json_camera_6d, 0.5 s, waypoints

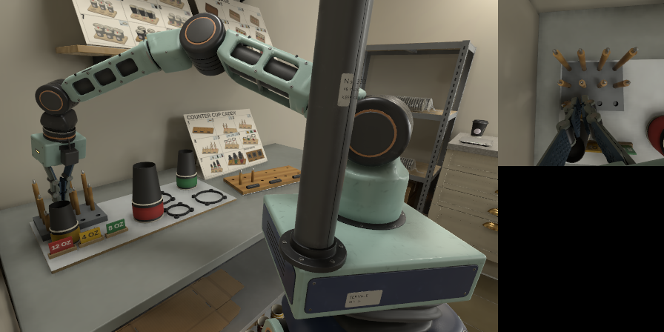R -507 81 719, -31 84 45, 49 -27 83, 5. Camera 445, 4 -94 -33
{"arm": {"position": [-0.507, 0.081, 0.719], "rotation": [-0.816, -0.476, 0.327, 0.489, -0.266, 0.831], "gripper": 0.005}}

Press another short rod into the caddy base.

{"arm": {"position": [-0.454, 0.032, 0.761], "rotation": [-0.790, -0.488, 0.372, 0.537, -0.256, 0.804], "gripper": 0.000}}
